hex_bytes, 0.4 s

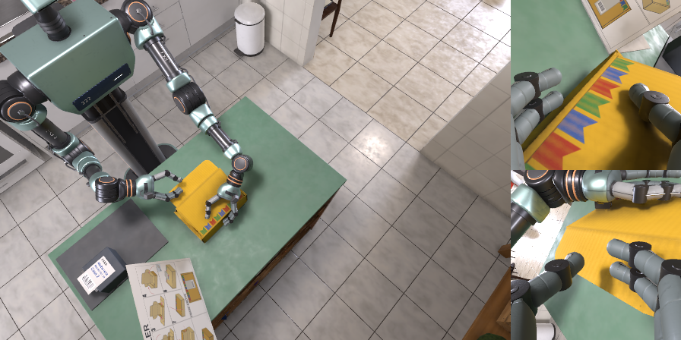R -296 1048 410, 87 43 23, -12 64 -76, 21, tips 0 -19 145, 12 18 147, -12 20 147. L -160 1157 315, -43 49 -76, -85 -51 15, 59, tips 0 39 145, 12 -38 146, -12 -38 147. Base. Camera 1251, -1 91 41, 100 1 0

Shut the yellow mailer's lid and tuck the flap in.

62472B7F09ECABD8C3D6A8008008008008008008007E17F27F580C7FB80080080085D800800800800800800800800800800800800
